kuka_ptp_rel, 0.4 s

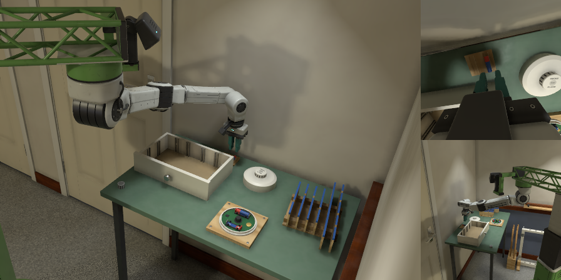R joints -59 72 88 46 -72 -74 -33, 884 336 908, 8 7 -99, 69 -72 0, 20. Torso joints 519. Base. Camera 326 -1011 1826, 27 81 -52, 96 -28 6

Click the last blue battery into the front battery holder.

PTP_REL {A1 2.55, A2 -1.28, A3 -1.25, A4 -6.76, A5 0.39, A6 1.92, A7 1.18}
